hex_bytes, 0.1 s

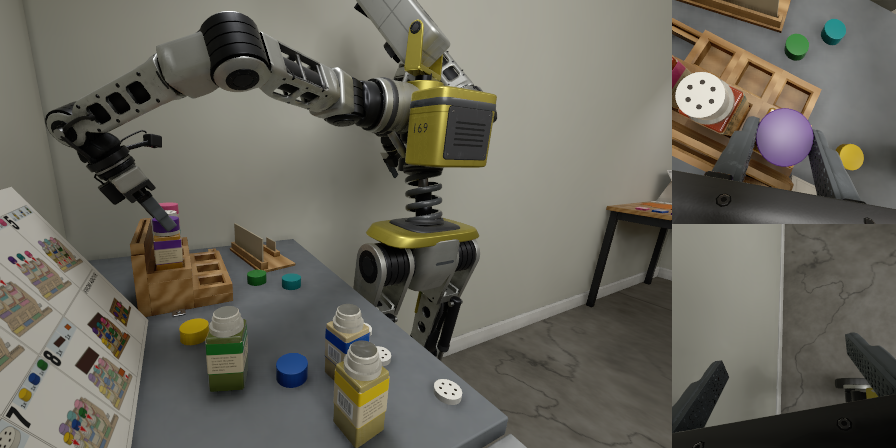R 262 92 1105, 51 76 40, 62 0 -78, 110. L -338 160 596, 39 85 36, 67 0 -74, 46. Base. Camera 344, 1 25 97, 100 -4 0

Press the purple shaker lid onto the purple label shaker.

80080080080080080000082E7FF7B3800800800ABB800800800
